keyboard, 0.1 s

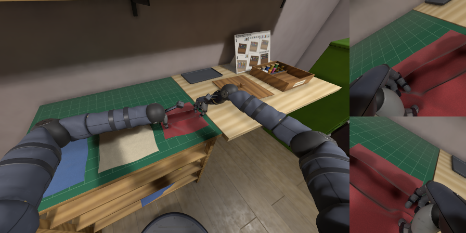R 135 493 519, -19 98 -11, -49 0 87, 12, tips 16 28 122, 16 67 123, 7 43 72, -10 40 63, -21 40 57. L -50 492 438, 21 98 7, 33 -1 -94, 17, tips 16 -23 123, 16 -66 124, 6 -44 72, -10 -40 64, -21 -40 58. Base. Head 0 45. Camera 1306, 0 71 71, 100 0 0

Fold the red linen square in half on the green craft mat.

R> z15 thumb -1 -11 2 index -1 8 2 middle 0 0 2 ring 0 0 1 little 0 0 1 L> z10 thumb -1 10 2 index -1 -10 2 middle 0 0 1 ring 0 0 1 little 0 0 1
